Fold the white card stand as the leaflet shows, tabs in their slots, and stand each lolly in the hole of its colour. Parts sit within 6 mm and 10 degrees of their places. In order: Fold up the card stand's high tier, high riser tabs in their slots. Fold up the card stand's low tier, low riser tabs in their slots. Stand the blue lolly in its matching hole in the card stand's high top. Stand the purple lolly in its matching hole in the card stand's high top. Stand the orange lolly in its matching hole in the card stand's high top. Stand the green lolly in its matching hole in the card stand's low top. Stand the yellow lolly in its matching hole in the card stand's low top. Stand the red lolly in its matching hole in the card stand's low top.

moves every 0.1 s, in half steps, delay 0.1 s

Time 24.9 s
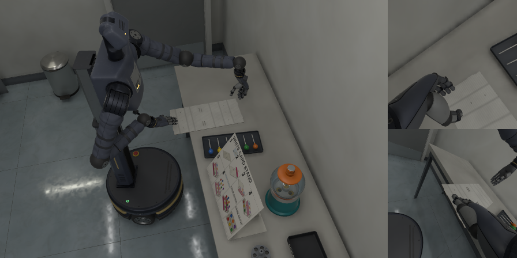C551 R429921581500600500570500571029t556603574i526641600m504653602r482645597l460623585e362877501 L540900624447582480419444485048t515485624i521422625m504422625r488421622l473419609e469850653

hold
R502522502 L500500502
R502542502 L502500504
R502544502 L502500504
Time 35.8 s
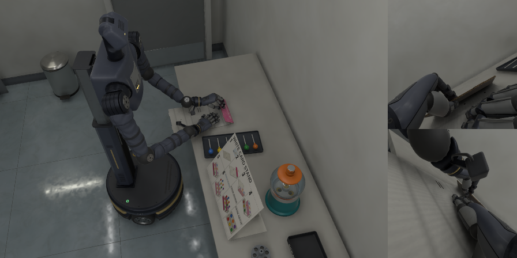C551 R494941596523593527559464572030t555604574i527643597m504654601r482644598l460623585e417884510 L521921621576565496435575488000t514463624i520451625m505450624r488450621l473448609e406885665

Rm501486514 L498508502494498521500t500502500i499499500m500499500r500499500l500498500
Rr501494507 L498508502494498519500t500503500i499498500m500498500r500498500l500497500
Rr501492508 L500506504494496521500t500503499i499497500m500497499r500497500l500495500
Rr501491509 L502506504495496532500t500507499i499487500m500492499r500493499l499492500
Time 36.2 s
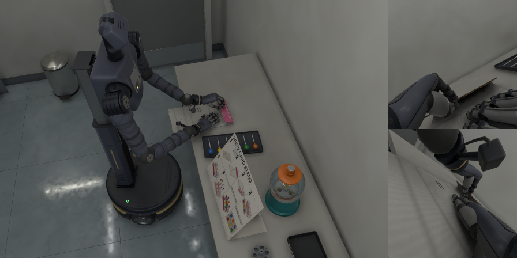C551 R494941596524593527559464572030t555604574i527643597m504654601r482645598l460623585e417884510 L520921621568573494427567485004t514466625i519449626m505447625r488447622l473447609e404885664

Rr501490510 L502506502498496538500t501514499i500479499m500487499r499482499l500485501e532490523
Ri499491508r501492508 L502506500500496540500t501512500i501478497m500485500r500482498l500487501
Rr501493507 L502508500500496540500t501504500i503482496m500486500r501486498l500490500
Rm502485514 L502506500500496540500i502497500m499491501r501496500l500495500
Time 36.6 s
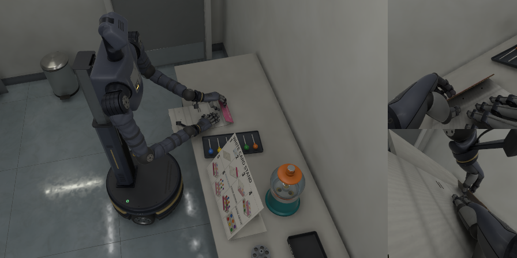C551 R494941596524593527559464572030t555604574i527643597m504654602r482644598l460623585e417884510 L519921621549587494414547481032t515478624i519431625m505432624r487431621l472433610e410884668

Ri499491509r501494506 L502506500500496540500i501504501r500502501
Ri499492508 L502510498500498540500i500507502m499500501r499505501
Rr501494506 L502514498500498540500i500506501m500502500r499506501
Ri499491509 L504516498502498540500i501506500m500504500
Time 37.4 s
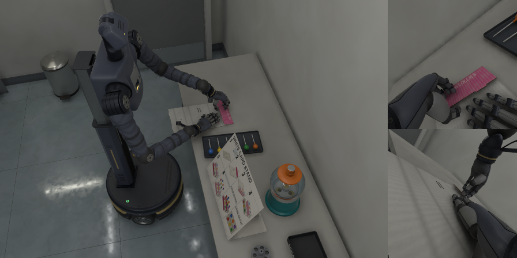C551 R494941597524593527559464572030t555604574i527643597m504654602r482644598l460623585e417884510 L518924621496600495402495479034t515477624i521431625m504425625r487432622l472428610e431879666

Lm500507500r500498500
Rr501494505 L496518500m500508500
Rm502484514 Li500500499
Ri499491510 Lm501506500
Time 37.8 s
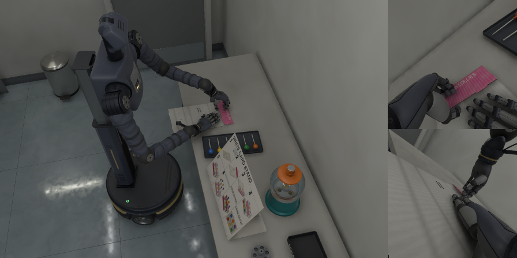C551 R494941596524593527559464572030t555604574i527643597m504654602r482644598l460623585e417884510 L518924621492600495403492479031t515477624i521432626m504429625r487430622l472428610e432878665

Rr501495505
Ri500491509r501496505 L496516500499498510500i500498501
Ri500492508 L496510498500500520500
Ri500491509 L504498498499500526500
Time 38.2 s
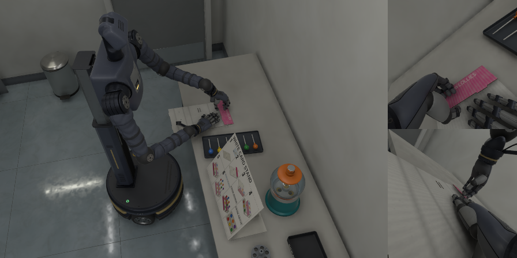C551 R494941597523593527559464572030t555604574i527643597m504654601r482644597l460623585e417884510 L518924621491599495403490479031t515477624i521432625m504430625r487430622l472428610e433878665

Rr501494507 L514486501497498530500m500502500
L524470505495498528500i500502499m500497500
Rm502484515r501494506 L528458505496500520500m500496500
Ri499491509m502483515 L534444504499500510500m499495501
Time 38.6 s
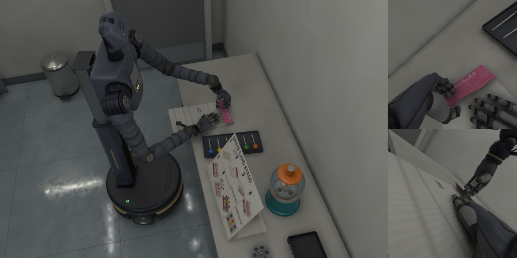C551 R494941596523593528559464572030t555604574i527643597m505654601r483645598l460623585e417884510 L519919621471596494407471479029t515477624i521430626m505435625r487430622l472428610e442874662

L538430502500500504500m499496500
R491522493r501495506 L554438504500500498500m500499500
R491498493m501483516r501494506 L576468508503500490500
R491474493i499492507m502483515r501495505 L578508508504500484500
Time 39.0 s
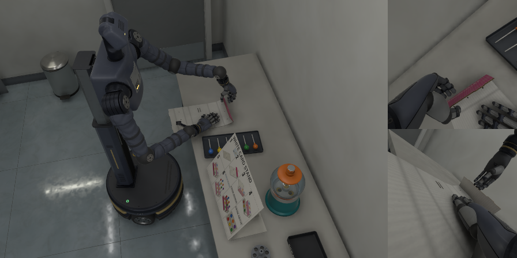C551 R494941596523594527559465572029t555604574i527642598m504653602r483644599l460623585e417884510 L527906621468594494408467480032t515477624i521431625m504430625r487430622l472428610e452868659

R493456493i499494506r501498503 L560548504504500482500
R478454496i500502498m501487510r499504497 L532570499504500478500
R448464497i501507493m500499501r499505495 L506574497505500476500
R420480496498498502500i501507493m499512490r499503497 L490564497504500478500
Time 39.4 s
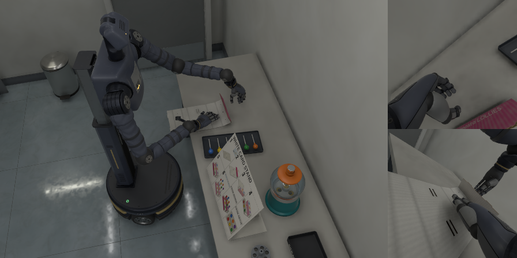C551 R491932595518596522560471574017t555604574i526635605m506636617r483641602l460623585e414884509 L541913622479598496404479479031t515477624i521431625m504430625r487430622l472428610e455866655

R408492494i501505494m499517485r500500499 L486546497504500482500
R404500494 L490528497501500488500e479514510
R404502494500498500500m499507493r500502497 L494514497501500494500
R420510496
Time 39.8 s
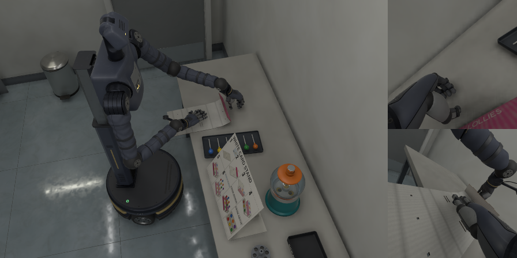C551 R472930594518596522560472575028t555604574i527643597m505651605r483643600l460623585e398886505 L540924622492600499403492479031t515477624i521431625m504430625r487430622l472428610e449871656

R446528498500498502500r500502498
R472544499
R490554499
R498554500
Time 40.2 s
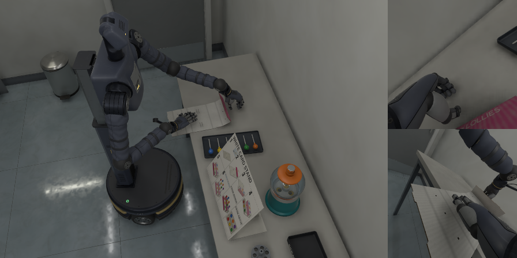C551 R459935593517596522559472576030t555604574i527643596m504653602r483645597l460623585e388885503 L539924622493600499403493479031t515477624i521431625m504430625r487430622l472428610e448872657

R502548500
R498542498i499500500
R498534498i499496505m500496505
R498528498t499500500i499495507m500493508l500499501 L504504502
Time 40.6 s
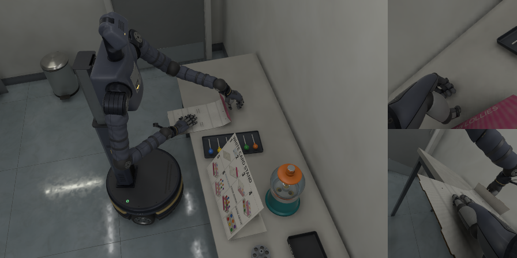C551 R460942594520595525558468575034t555604574i527647592m505658596r483649593l460624584e389885503 L539924622493600499403493479031t515477624i521431625m504430625r487430622l472428610e448872657

Ri499494508m500492510r500495506
Rt500500501m500491511r500495507
Rt501500501i500493509m500491511r500494507l500498503
Ri500495507m500490512r500493508
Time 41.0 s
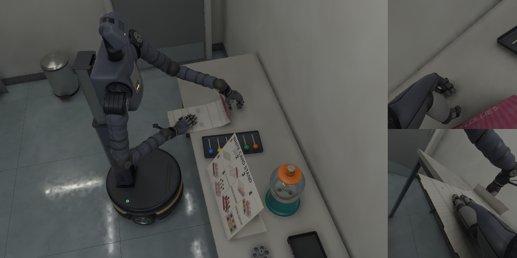C551 R460942594521594527558466574034t555604574i527647592m504658596r482649592l460624583e388885503 L539924622493600499403493479031t515477624i521431625m504430625r487430622l472428610e448872657

Ri500494508m500490512 L504504502
Rt502499500i500492509m500491511r500492509l501496504 L506504503
Ri500492510m500490512r500492509l501495504 L504502502
Ri500492509m500489512r500492509l501496503
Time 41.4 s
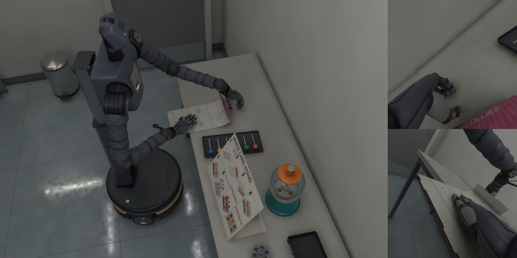C551 R460942594522594527558465574033t555604574i527647593m504657597r482648594l460624585e388885503 L539924622493600499403493479031t515477624i521431625m504430625r487430622l472428610e448871657

Rt499500500i500492509m500489512r500491510l500499501
Ri500490510r500491510 L498502500
R495530493485500512500i500493507m501488512r500491509 L481502492500502498500
Ri500489511 L465502484500502500500
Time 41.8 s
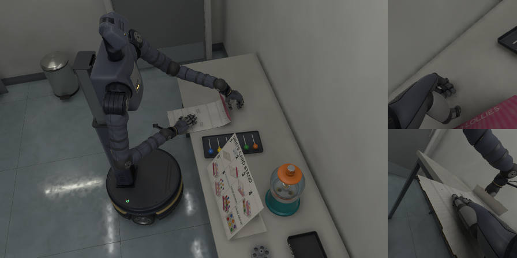C551 R460941595522593528557464574031t556604574i527644596m504655600r482646596l460622586e389885503 L539924622493600499403493479031t515477624i521431625m504430625r487430622l472428610e448872657

Ri500493506m501488512l500501499 L469502487497502512500
Ri500494505r501492508 L479502492495502526500t500503501
Ri500494504 L488502495494500534500
L492500495492500537500t501506502
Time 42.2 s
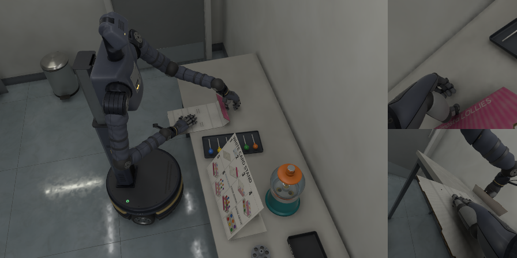C551 R460941595523593528557464574030t555604574i526643598m504654602r482644598l460622586e388885503 L533923620485599498403485480026t514472623i521431625m504430625r487430622l472428610e447872657

Ri500494504r501493508 L492498497492500537500t501507501
Rm501488512 L490498497492500537500t502506501
Ri500496503 L484492496492500533500
Ri500497503m501487513r501492508 L475486493495500526500
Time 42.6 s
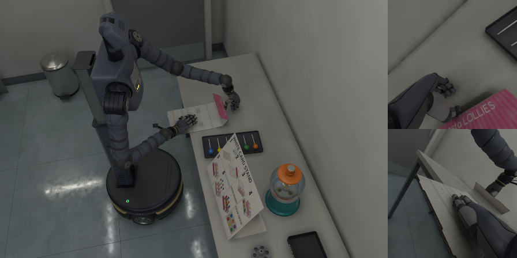C551 R460941595523593528557464574031t555604574i527644595m504655600r482645597l460622586e388885503 L530922619462592493410461482031t515476625i521431625m504430625r487430622l472428610e455867652

L465482492498500516500
Ri500493508m500486514r500491509 L457478491499500508500
L451476491500500500500
Ri499493509m500485515 L449474491501500494500t501503500
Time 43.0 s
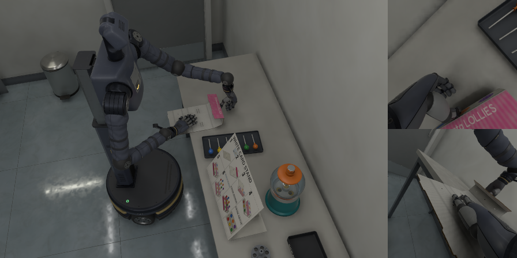C551 R460942594523593527557464574031t555604574i527644594m505655600r483646596l460622586e388885503 L522918617447584490418446483031t515476625i521431625m504430625r487430622l472428610e455867652

Rr500491509 L445476488501500488500
Ri500495506m500484515 L443478488504500484500t500508501e450526533
Ri500492508r500491509 L441486488504500480500t500510502
Rm501484515 L443494488505500476500t500510502
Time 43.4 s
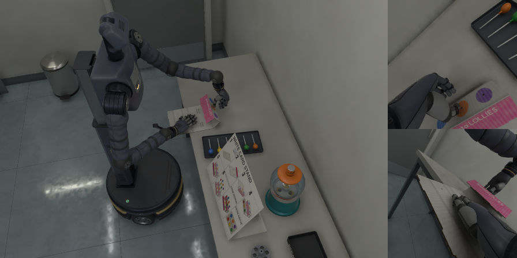C551 R460941595523593528557464574031t555604574i527644596m504655600r482645597l460622586e388885503 L513912615453588490414452482026t515471623i521431625m504430625r487430622l472428610e446873659

Ri500492509 L457500491504502480500t500510502
Rm501484515 L473502493504502484500
L488504497
Lt500503500
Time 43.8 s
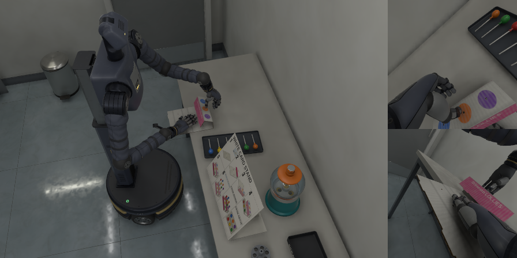C551 R460941595523593528557464574030t555604574i527644597m504654601r482645598l460622586e388885503 L502910613468595494407468482034t515479625i521431625m504430625r487430622l472428610e436877663

Lt500501500
hold
Rm501484516 L502504500500500498500t500499500
Rr501492508 L504504500501500492500t500498499
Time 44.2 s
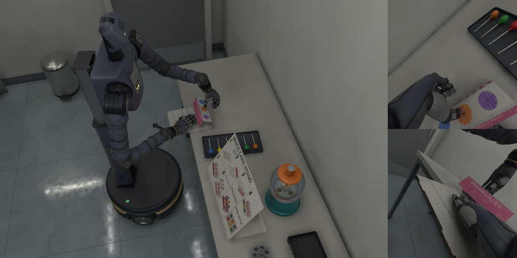C551 R460941595523593528557464574030t555604574i527644597m504654601r482645598l460622586e388885503 L501910613469595494407469482036t515481625i521431625m504430625r487430622l472428610e435877664

L504506500504500484500t500497499
L504508502504500484500t501496499
Rm501483516 L502508502503500488500t501495500
Ri499493507m501482516 L504506502501500492500t501495500
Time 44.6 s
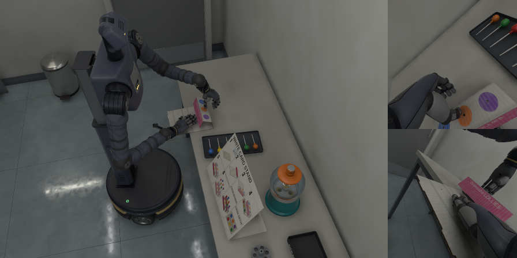C551 R460941595523593528557464574030t555604574i527643597m504654602r482644598l460622586e388885503 L502910613478597496404478481035t515480624i521431625m504430625r487430622l472428610e433878665

Lt501495500
Rm501483515 Lt500495500
Ri500493507m501484514r501493508 Lt500496500
L502508500502500498500
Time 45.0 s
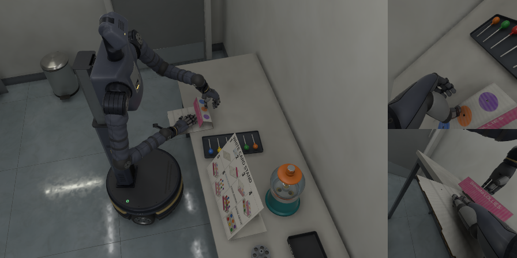C551 R460941595523593528557464574030t555604574i527643597m504654602r482644598l460622586e388885503 L502910613480598496404480481031t515477624i521431625m504430625r487430622l472428610e432878665

L504508502503500492500
Rr501494507 L504510502503500486500
L502510502503500486500
Rr501493507 L502510502503500490500t500501500
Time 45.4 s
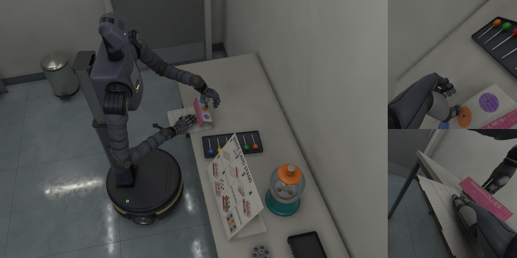C551 R460941595523593528557464574030t555604574i527643597m504654601r482645598l460622586e388885503 L503910613486599498403486481029t515474624i521431625m504430625r487430622l472428610e431878666

Rm501483515 L504510500501500494500t500501500
Lt500502500
Rr500494506 Lt500503500
Lt500505501
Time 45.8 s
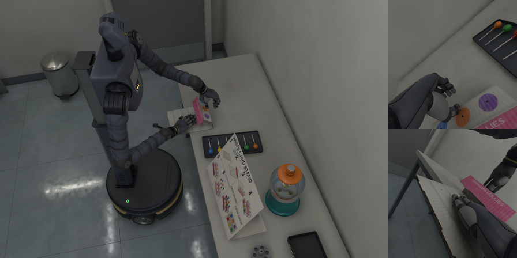C551 R460941595523593528557464574030t555604574i527643597m505653602r483645598l460622586e388885503 L503910613490599498402490481027t515472624i521431625m504430625r487430622l472428610e430879667

Lt500506501
Rm500483516 Lt500507501
Ri499494507 Lt500507501
hold
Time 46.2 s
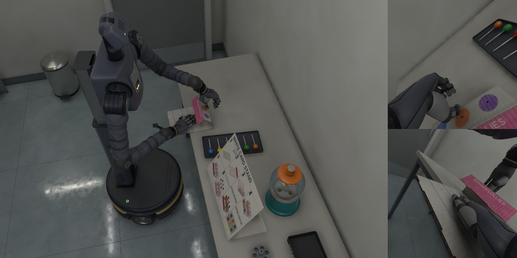C551 R460941595523593528557464574030t555604574i527643597m504654601r482645598l460622586e388885503 L503910613490599498402490481029t515474624i521431625m504430625r487430622l472428610e430879667

Rr501493506 Lt500506501
Ri500494506
Lt499506501
Rm501482516r501493507
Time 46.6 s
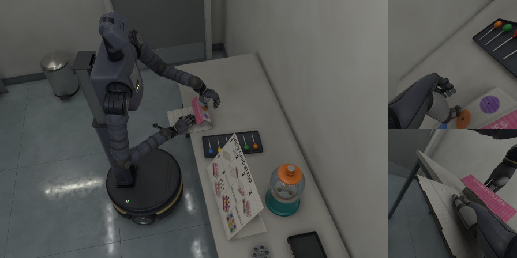C551 R460941595523593528557464574030t555604574i527644597m504654601r482644597l460622586e388885503 L503910613490599498402490481031t515476624i521431625m504430625r487430622l472428610e429879667

Ri500493507r501492507 Lt499505501
Lt499504501
hold
Rr501494507 L504504502500500502500t499503501
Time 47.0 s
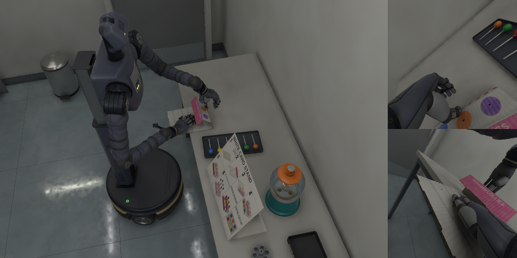C551 R460941595523593528557464574030t555604574i527643597m504653602r482644598l460622586e388885503 L503910613490599498402490481032t515478625i521431625m504430625r487430622l472428610e429879667

Rr501495506 L512506503499500510500
L522506504498500520500
Rm501482516r501493507 L529506507495500528500t499501500
L535506508495500532500
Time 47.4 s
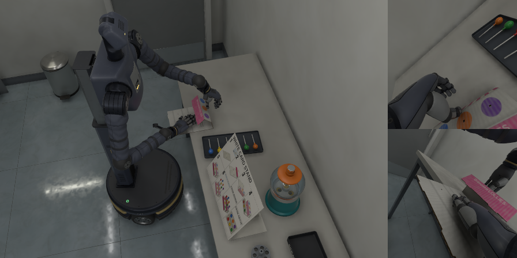C551 R460941595523593528557464574030t555604574i527643597m504654602r483644598l460622586e388885503 L505911614480598496404479481033t515479625i521431625m504430625r487430622l472428610e433878665

Ri499494506 L539506508494500534500t499500500
L545506509493500529500
L557508510494500523500
L559502512496500518500
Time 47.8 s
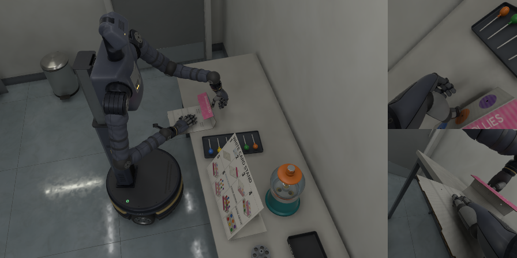C551 R460941595523593528557464574030t555604574i527643597m504654602r483644598l460622586e388885503 L513912615457590492412456482032t515478625i521431625m504430625r487430622l472428610e445873659

L541484508499500512500t500499499
L520474504t500498499
R493534491r500494508 L508484503500500500500
Ri499494507
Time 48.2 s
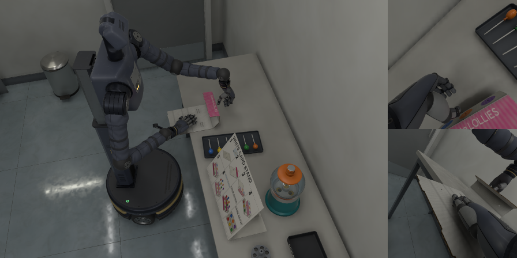C551 R460941595523593528557464574030t555604574i527643597m504654602r483644598l460622586e388885503 L520908616451586491415450483031t515477624i521431625m504430625r487430622l472428610e454867655

Rr500495506 L502502500
hold
Rr500494506
Ri500494506r500495505
hold
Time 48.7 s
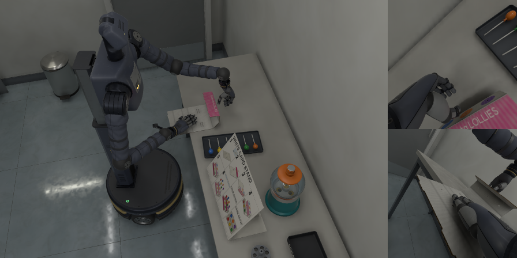C551 R460941595523593528557464574030t555604574i527643597m504653602r482644599l460622586e388885503 L520908616451587491415450483031t515476624i521431625m504430625r487430622l472428610e454867655

Rm501482516
Rr500496504
hold
Rr500496503
Rr500496503
Ri499495505m500482516r500496503 L488498497
Rr500496502 L468492495500500496500
Rr499497501 L458488494501500494500
Rr499498500 L455488491501500494500e469518523
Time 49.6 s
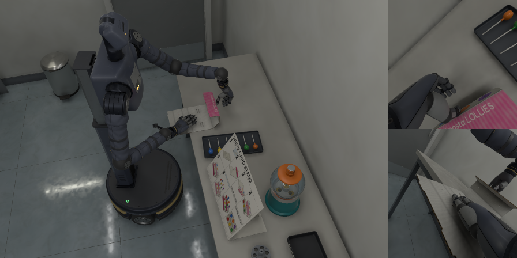C551 R460941595523593528557464574030t555604574i527643597m505654602r483645598l460622586e388885503 L517907616452587491414451483031t515476624i521431625m504430625r487430622l472428610e451869657

Rr500496502 L453494491501502492500t500501500
Rr500500499 L451500491503502490500
Ri500494507m501480518 L453508491503500486500
Rr500501499 L455514491504500482500t500502501
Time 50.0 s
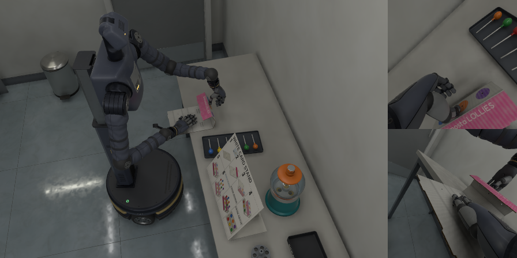C551 R460941595523593528557464574031t555604574i526644596m504654601r482645596l460622586e388885503 L506905614458591492411458483030t515475624i521431625m504430625r487430622l472428610e444873661

Rr500497505 L465520492504500482500
Ri500493508m501479519 L476526495504500484500
Rr500499502 L488522497501500490500t501500500
Rr500497504 L498512500500500496500
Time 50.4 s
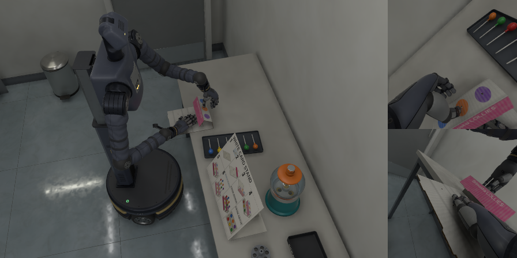C551 R460941595522593528557464574031t555604574i527644596m504655600r482645596l460622586e388885503 L499908612471596495406470482032t515478625i521431625m504430625r487430622l472428610e434877665

Rm501478519r500498503
Rm501478520 Lt501498500
Rr501496504
Rm501477520 L502508502500500496500t501497500
